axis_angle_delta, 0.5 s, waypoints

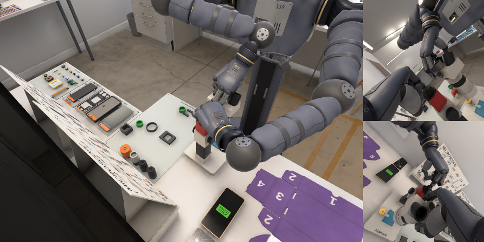R 458 15 250, 0 -21 -98, 99 -13 3, 51, tips 13 13 124, 23 78 125, 5 79 124, -10 43 56, -22 42 51. L 560 11 257, -26 -53 -80, 51 63 -58, 0, tips 21 -44 80, 16 -54 126, 6 -44 74, -10 -40 66, -22 -39 60. Base. Camera 942 232 754, -50 -42 -75, -59 80 -5

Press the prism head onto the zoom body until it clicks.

right position: 0.0 -0.1 0.1; rotation: -0.19 0.93 0.30 1.8; gripper: 3.6; thumb: 0.6 4.5 -1.4; index: -0.2 -2.4 -0.5; middle: 0.1 -2.3 -0.6; ring: 0.0 0.0 0.0; little: 0.1 -0.1 0.1
left position: 0.0 -0.2 -0.8; rotation: 0.98 0.16 0.09 1.3; thumb: 0.1 -0.1 0.1; index: 0.4 1.9 -0.7; middle: 0.0 0.0 0.0; ring: 0.0 0.0 0.0; little: 0.0 0.0 0.1
base: 0.0 0.0 0.0
